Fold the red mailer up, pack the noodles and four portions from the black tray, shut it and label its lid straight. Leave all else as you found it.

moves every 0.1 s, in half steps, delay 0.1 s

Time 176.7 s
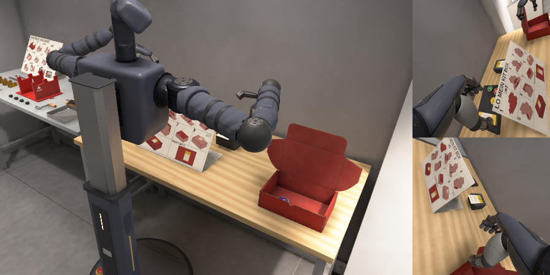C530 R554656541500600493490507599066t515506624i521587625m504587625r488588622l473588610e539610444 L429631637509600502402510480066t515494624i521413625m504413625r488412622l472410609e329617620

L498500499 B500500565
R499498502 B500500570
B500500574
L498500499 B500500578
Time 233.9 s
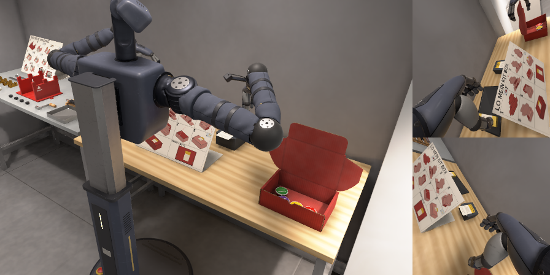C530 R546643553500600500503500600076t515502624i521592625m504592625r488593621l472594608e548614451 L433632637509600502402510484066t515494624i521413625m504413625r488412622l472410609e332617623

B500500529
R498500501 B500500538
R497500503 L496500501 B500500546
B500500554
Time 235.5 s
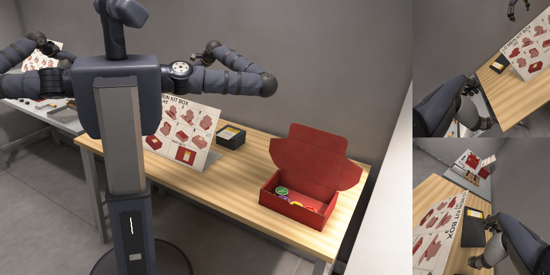C530 R490643625500600500433500574076t515502624i521592625m504592625r488593621l472594608e562614549 L350632608506600508440510421066t515494624i521413625m504413625r488412622l472410609e287616531

B500500557
B500500549
R502500499 B500500541
L503500501 B500500532
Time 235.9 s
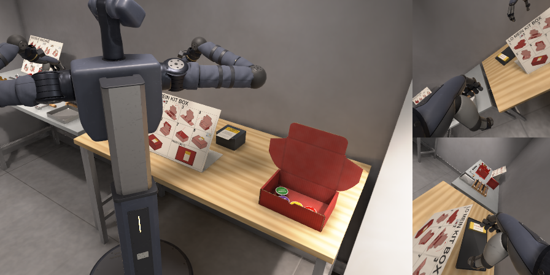C530 R472643633500600500422501563076t515502624i521592625m504592625r488593621l472594608e555614572 L336632594504600509454510412066t515494624i521413625m504413625r488412622l472410609e287616507

B500500522
R502500499 B500500512
R504500499
hold
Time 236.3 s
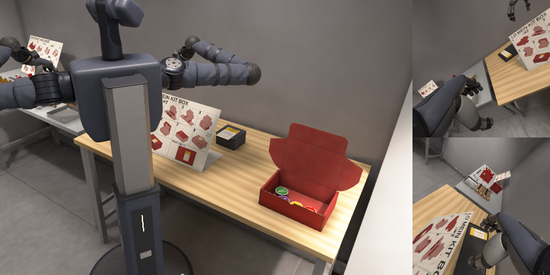C530 R465643635500600500418500558076t515502624i521592625m504592625r488593621l472594608e550614581 L332632589504600509459510409066t515494624i521413625m504413625r488412622l472410609e289617497

L501500502
hold
L500500500
hold
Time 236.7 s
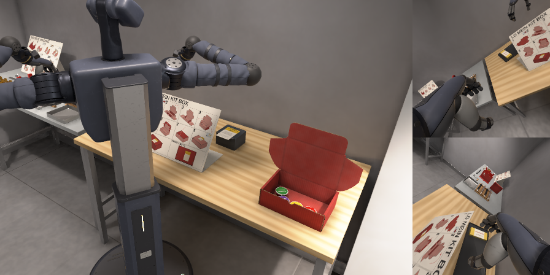C530 R465643635500600500418500558076t515502624i521592625m504592625r488593621l472594608e551614581 L332632589504600509459510409066t515494624i521413625m504413625r488412622l472410609e289617497

hold
R492506529499496503500
R482514560498492507500
R474520585499490509500
R472520594499490509500
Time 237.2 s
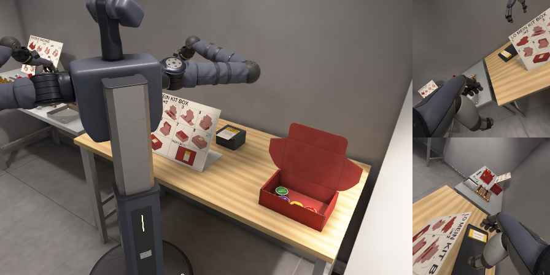C530 R464644641498600499417499555076t515502624i521592625m504592625r488593621l472594608e549612585 L333631589504600509459510409066t515494624i521413625m504413625r488412622l472410609e289617497

R470520597500488511500
R471520599500488511500
R470522597500488511500
R470526597500488511500
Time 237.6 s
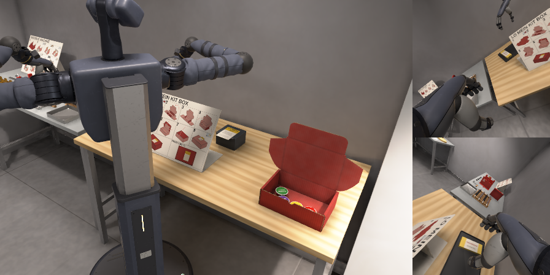C530 R457649662491600497413493548076t515502624i521592625m504592625r488593621l472594608e542607601 L333632589504600509459510409066t515494624i521413625m504413625r488412622l472410609e289617497

R472536594500490511500e446488567
R475550586502490510500
R479566570501492508500
R484586549500494506500
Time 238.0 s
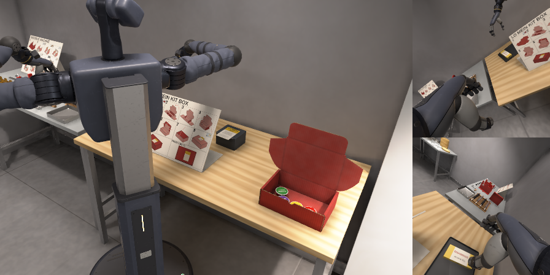C530 R450657682484599495409487540076t515502624i521592625m504592625r488593621l472594608e531605616 L332632589504600509459510409066t515494624i521413625m504413625r488412622l472410609e289617497

R492596529
R499602513
R499604503e480532514
R499604498e478536515
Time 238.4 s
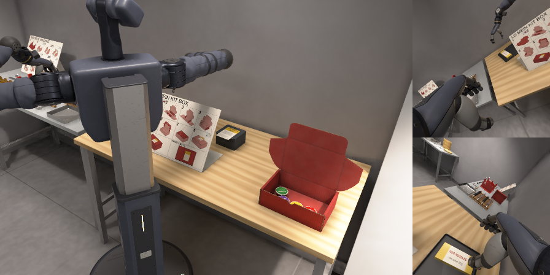C530 R448677690481598494409485538076t515502624i521592625m504592625r488593621l472594608e523612623 L332632589504600509459510409066t515494624i521413625m504413625r488412622l472410609e289617497

R500602500e475544514
R500598500e476552509
R500580500e479552506
R501562497e487546499
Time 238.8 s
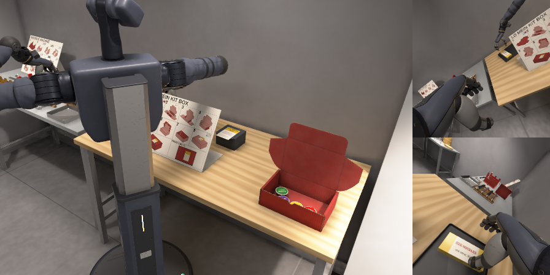C530 R448699690481598494409484538076t515502624i521592625m504592625r488593621l472594608e518621626 L332632589504600509459510409066t515494624i521413625m504413625r488412622l472410609e289617497

R502532499
R499510498
hold
hold
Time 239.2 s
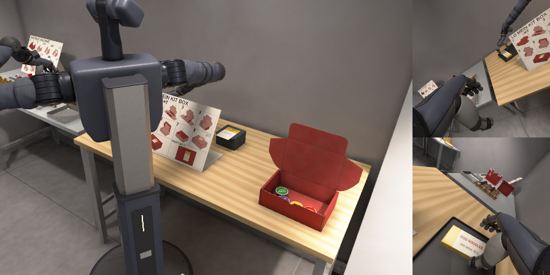C530 R448708690481598495409484538076t515502624i521592625m504592625r488593621l472594608e516628626 L333632589504600509459510409066t515494624i521413625m504413625r488412622l472410609e289617497

R503516501t500504500i500495500m500496500r500496500l501496501
R503532501t500505500i500494500m500495500r500495500
R500540500t500505500i500494500m500495500r500495500l500496501e488532496
R500540500500498500500t500505500i500494500m500495500r500495500l500493501e484536497
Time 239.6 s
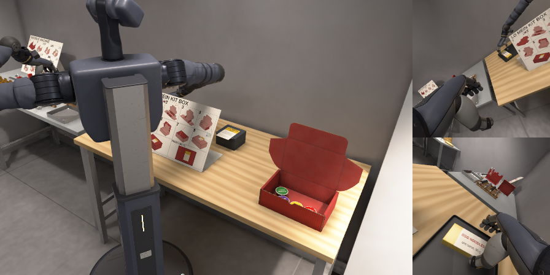C530 R448711690481598495409484538069t515504624i521588625m504589625r488589621l473590609e515630626 L333632589504600509459510409066t515494624i521413625m504413625r488412622l472410609e289617497

R502538499t500505500i500494500m500495500r500495500e484534497
R500532500t500505500i500494500m500495500r500495500l500495500e486530497
R500520500t500504500i500495500m500495500r500495500l500496500e492520497
R500508500t500504500i500501500m500495500r500495500l500496500
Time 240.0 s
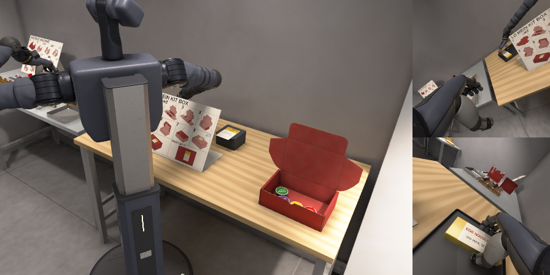C530 R448719690481598494409484537057t515510624i521581625m504583625r488583621l473583609e511637625 L332632589504600509459510409066t515494624i521413625m504413625r488412622l472410609e289617497

Rt499500500i500502500m500495500r500495500l500496500
Rm500495500r500495500l500496500
Rt500508500i500495500m500499500r500499500
Rt500517498i500490499m500498499r500499500
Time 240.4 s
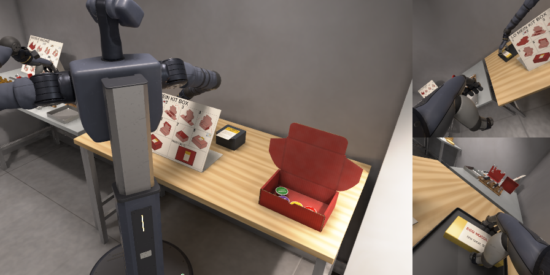C530 R448720690481598495409485537055t516511624i521582625m504578626r488578622l473578609e511638625 L332632589504600509459510409066t515494624i521413625m504413625r488412622l472410609e289617497

Rt501525497i500488499m500496499r500498500
Rt501522497
Rt501523496i499488498m500493498
R500496500i499487498m500492498
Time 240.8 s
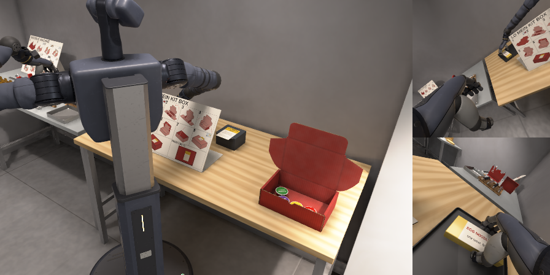C530 R448720690481598495408485537050t516514625i521579625m504579625r488579622l473577609e511638625 L333632589504600509459510409066t515494624i521413625m504413625r488412622l472410609e289617497

R500470500r500496499
R500436500t500522496
R500410500
R500398500
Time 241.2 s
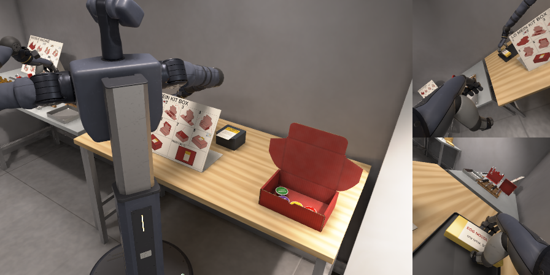C530 R448711690481598495409485537050t516514625i521579625m504578625r487578621l473577609e514634625 L333632589504600509459510409066t515494624i521413625m504413625r488412622l472410609e289617497

R500392500e529442498
R502392499e528446494
R506396493500502500500e530450489
R512398487500504500500
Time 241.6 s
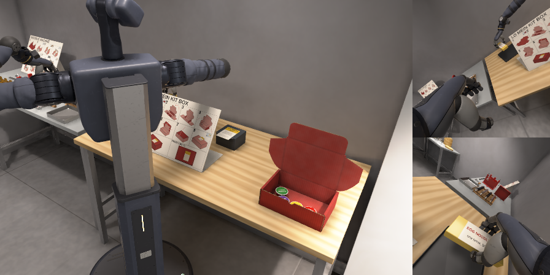C530 R449688690481598495409484537050t516514625i521579625m504578625r487578621l473577609e521622623 L332632589504600509459510409066t515494624i521413625m504413625r488412622l472410609e289617497

R527402475499506498500
R540410464499510496500
R552424452499514496500
R560438445499516496500
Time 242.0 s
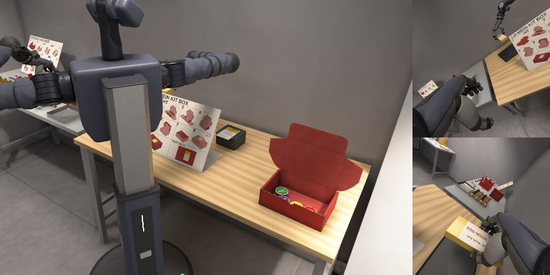C530 R455668684483598496411486543050t516514625i521579625m504578625r487578621l473577609e531613616 L332632589504600509459510409066t515494624i521413625m504413625r488412622l472410609e289617497

R566448438500518494500
R568452436500518494500t499523496m501493499
R569456435498518494500
R570456437497518493500
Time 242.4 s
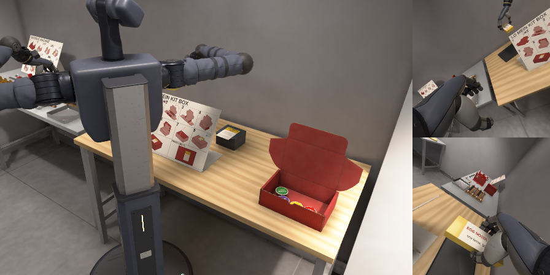C530 R470657670487599498417490555050t516514625i521578625m504578625r487578621l473577609e544608599 L333632589504600509459510409066t515494624i521413625m504413625r488412622l472410609e289617497

R570458437499518492500
R570458437500518494500e530498405
R571456434498518494500
R571456434498518494500
